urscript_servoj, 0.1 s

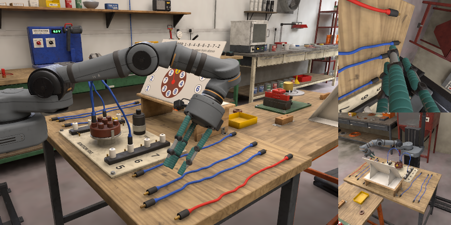R joints 41 0 68 41 -70 128 -51, 376 -438 93, -63 1 -78, -44 -83 35, 36. Torso joints 733. Base. Camera -46 -970 446, 58 76 -29, 79 -61 -1
servoj([0.7182, 0.0030, 1.1896, 0.7073, -1.2203, 2.2255, -0.8854])
rq_move(184)
set_torso([0.733])
set_base([0.000, 0.000, 0.0000])

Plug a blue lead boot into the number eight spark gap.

servoj([0.7303, 0.0046, 1.1936, 0.7241, -1.2206, 2.1782, -0.9118])
